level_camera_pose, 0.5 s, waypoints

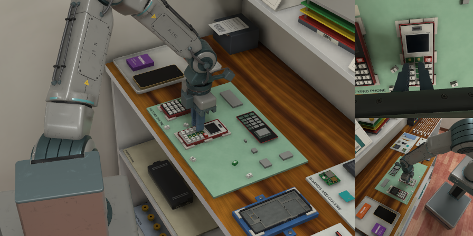R 57 1051 1247, 0 100 0, 46 0 -89, 15. Base. Camera 1094, 0 64 77, 100 0 0
R514763562500600500546500411015 B500500500

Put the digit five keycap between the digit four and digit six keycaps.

R542762525500600500559500419015
